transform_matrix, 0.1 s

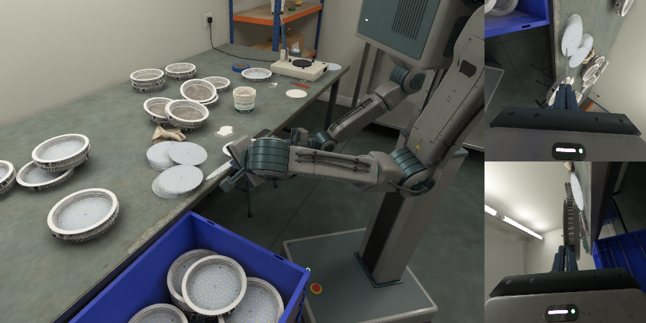R 330 -208 823, 99 8 12, 10 23 -97, 3. L 509 38 947, 20 -77 -60, 44 -48 76, 1. Camera 607 657 1412, -15 -79 -59, -98 19 -1
right matrix: 0.102 0.103 0.989 0.330 -0.971 0.225 0.076 -0.208 -0.215 -0.969 0.123 0.823; gripper: 0.003
left matrix: 0.872 0.445 0.202 0.509 0.421 -0.475 -0.772 0.038 -0.247 0.759 -0.602 0.947; gripper: 0.001

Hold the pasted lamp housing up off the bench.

right matrix: 0.296 0.068 0.953 0.374 -0.921 0.286 0.266 -0.152 -0.255 -0.956 0.147 0.820; gripper: 0.000
left matrix: 0.964 0.169 0.206 0.510 0.266 -0.574 -0.775 0.038 -0.013 0.801 -0.598 0.947; gripper: 0.000
